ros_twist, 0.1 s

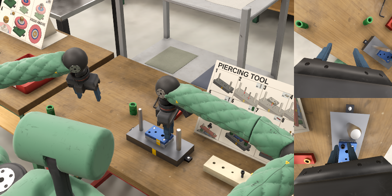R 675 74 71, 0 0 -100, -99 -14 0, 25. L 603 383 182, 29 8 -95, 26 -97 0, 68. Camera -406 -551 1149, 67 45 -59, 52 -85 -4

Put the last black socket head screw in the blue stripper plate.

right_twist: {linear: {x: 0.011, y: -0.003, z: 0.028}, angular: {x: 0.00, y: 0.00, z: 0.00}}
right_gripper: {position: 0.025}
left_twist: {linear: {x: 0.000, y: 0.000, z: 0.000}, angular: {x: 0.00, y: 0.00, z: 0.00}}
left_gripper: {position: 0.068}
